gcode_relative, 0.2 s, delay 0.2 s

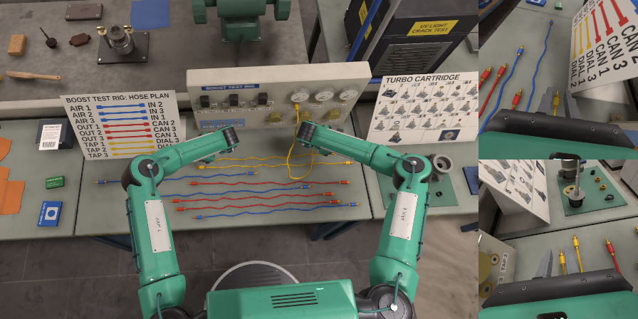R 652 -363 77, -2 -74 -67, -100 3 0, 24. L 664 242 75, 1 75 -66, 100 -2 -1, 24. Base. Camera 152 86 1270, 37 -3 -93, -8 -100 0

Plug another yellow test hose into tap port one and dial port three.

T1 G91 G1 X-0.4 Y-0.7 Z-24.9 A0.0 B0.0 C-0.4 S23.7
T2 G91 G1 X0.7 Y0.4 Z-24.0
